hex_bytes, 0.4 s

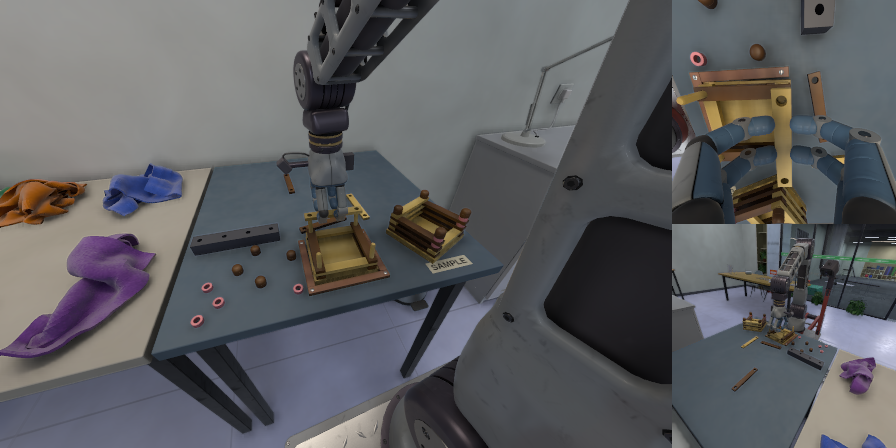R -18 296 401, 0 100 0, -23 0 97, 14, tips 18 -16 130, 18 14 129, -18 14 130, -18 -16 130. Base. Head -20 39. Camera 375, 0 63 78, 100 0 0

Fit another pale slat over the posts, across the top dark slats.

8037F6880800800800FFF800800800800800800800800800800800800800800800800800
